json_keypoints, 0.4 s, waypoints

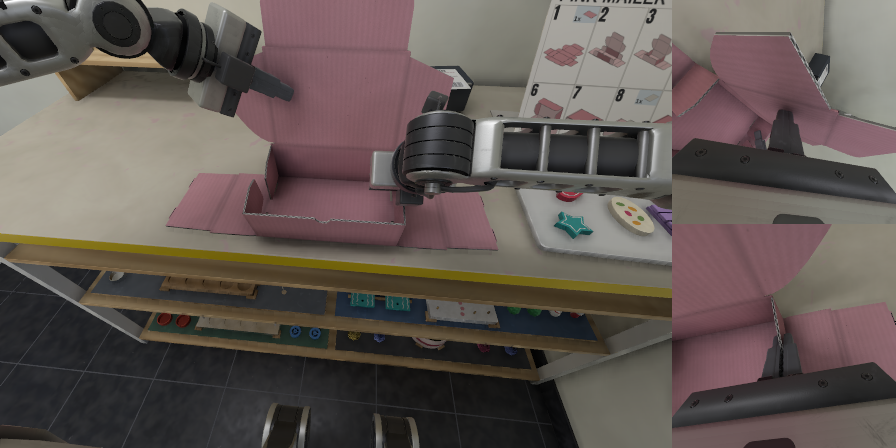R 486 -69 45, 63 2 -77, 2 -100 0, 2. L 535 125 176, 55 -60 -58, 39 -43 82, 0. Base. Head 5 50. Camera 116 7 367, 64 6 -76, 9 -100 0
{"right": {"points": [409.6, -70.9, 138.2, 485.3, -57.8, 45.3, 485.9, -79.9, 45.3]}, "left": {"points": [468.8, 197.5, 244.7, 538.9, 120.8, 183.8, 531.1, 129.3, 167.4]}, "base": [0.0, 0.0, 0.000], "head": [0.088, 0.872]}

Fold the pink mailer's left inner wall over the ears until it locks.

{"right": {"points": [410.2, -70.9, 131.4, 484.4, -58.5, 37.5, 485.1, -78.5, 37.5]}, "left": {"points": [453.4, 226.7, 242.4, 515.0, 143.7, 180.5, 508.1, 153.1, 164.3]}, "base": [0.1, 0.0, 0.000], "head": [0.090, 0.870]}
